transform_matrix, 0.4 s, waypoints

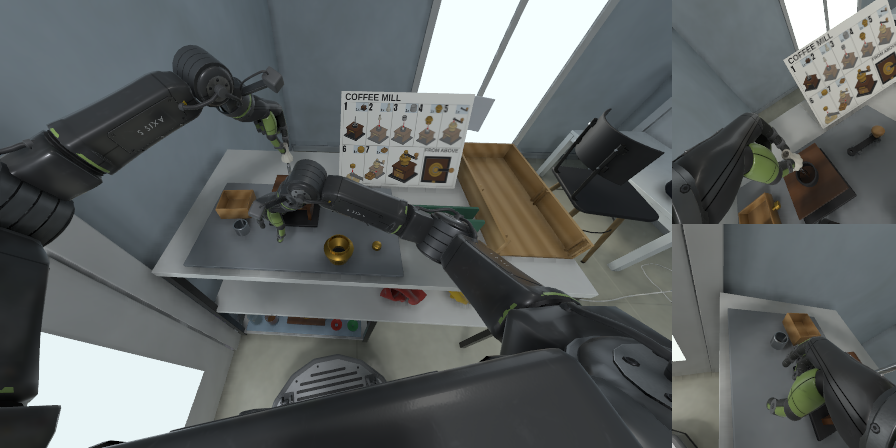R 473 92 92, -13 16 -98, 77 64 0, 35, tips 15 12 125, 15 81 126, 6 43 74, -10 40 66, -22 39 60. L 610 26 248, -3 -22 -98, -94 34 -5, 2, tips 15 -35 124, 16 -60 126, 7 -45 62, -10 -42 56, -22 -42 51. Base. Camera 98 -13 559, 61 -11 -78, -18 -98 0
right matrix: -0.630 0.766 -0.129 0.473 0.750 0.643 0.155 0.092 0.202 0.001 -0.979 0.092; gripper: 0.035; thumb: 0.015 0.012 0.125; index: 0.015 0.081 0.126; middle: 0.006 0.043 0.074; ring: -0.010 0.040 0.066; little: -0.022 0.039 0.060
left matrix: -0.343 -0.939 -0.025 0.610 -0.915 0.340 -0.216 0.026 0.211 -0.051 -0.976 0.248; gripper: 0.002; thumb: 0.015 -0.035 0.124; index: 0.016 -0.060 0.126; middle: 0.007 -0.045 0.062; ring: -0.010 -0.042 0.056; little: -0.022 -0.042 0.051
base: 0.000 0.000 0.000

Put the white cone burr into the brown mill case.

right matrix: -0.630 0.766 -0.129 0.473 0.750 0.643 0.155 0.092 0.201 0.001 -0.980 0.092; index: 0.015 0.081 0.125; little: -0.021 0.038 0.060
left matrix: -0.343 -0.939 -0.025 0.610 -0.915 0.341 -0.215 0.026 0.211 -0.051 -0.976 0.199; gripper: 0.000; thumb: 0.016 -0.048 0.120; index: 0.017 -0.047 0.121
